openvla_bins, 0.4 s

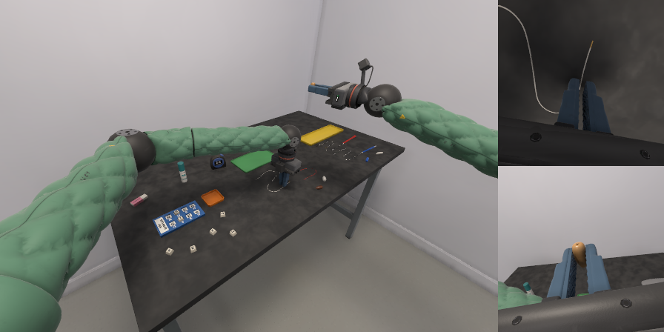R 217 -260 693, -72 -39 57, 69 -42 59, 13. L 143 69 865, 0 83 56, 72 39 -58, 7. Camera 1388, 0 -83 -56

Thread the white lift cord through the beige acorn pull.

128 128 128 128 128 128 0 126 133 128 128 126 125 19
